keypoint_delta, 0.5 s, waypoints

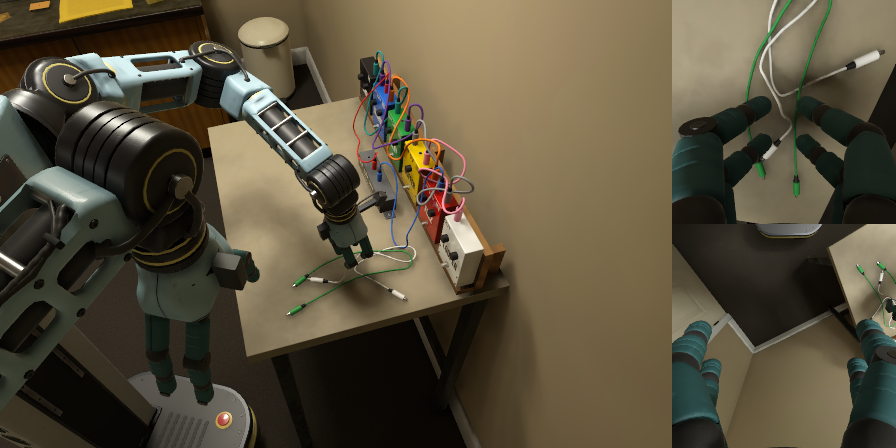R -141 443 231, 0 100 0, 23 0 97, 112, tips 19 -66 131, 19 66 131, -19 66 131, -19 -66 131. L -3 808 574, 12 99 6, 48 0 -88, 19, tips 19 18 131, 19 -18 131, -19 -19 131, -19 18 131. Base. Camera 888, -3 78 62, 100 4 0

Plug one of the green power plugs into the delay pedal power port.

R500500500 L428517426485501485483502494t500499500i500500500m500501500r500501500 B500500500
